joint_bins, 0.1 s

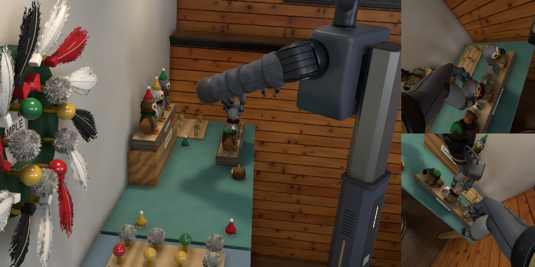R joints 64 74 -76 126 72 -48 10, 440 -219 208, 0 0 -100, 71 71 0, 14, tips 14 26 125, 15 68 125, 6 43 74, -10 41 66, -21 39 59. L joints 63 10 -85 99 27 -91 84, 503 -61 146, 0 1 -100, -100 2 0, 40, tips 15 -19 124, 24 -74 125, 6 -73 125, -10 -42 56, -22 -42 51. Torso joints 786. Base. Camera -634 1416 775, 62 -69 -37, -73 -68 5

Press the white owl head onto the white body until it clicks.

128 128 128 128 128 128 128 38 128 128 128 128 128 128 128 128 128 128 128 128 128 128 128 127 128 127 127 127 129 128 66 128 128 128 128 129 128 128 129 128 128 128 128 128 128 128 128 128 128 128
